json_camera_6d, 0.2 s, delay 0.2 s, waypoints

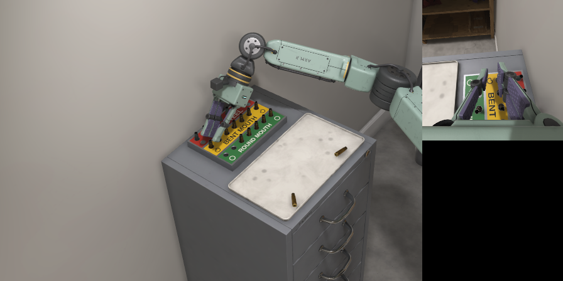R 7 -20 1690, -40 90 19, -68 -43 59, 19. Base. Camera 1998, -10 -73 -68
{"arm": {"position": [0.007, -0.020, 1.690], "rotation": [-0.614, -0.106, -0.782, -0.680, -0.432, 0.593], "gripper": 0.019}, "base": [0.000, 0.000, 0.000]}

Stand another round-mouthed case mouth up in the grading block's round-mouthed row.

{"arm": {"position": [0.056, 0.010, 1.650], "rotation": [-0.977, -0.122, -0.177, -0.101, -0.465, 0.879], "gripper": 0.019}, "base": [0.000, 0.000, 0.000]}
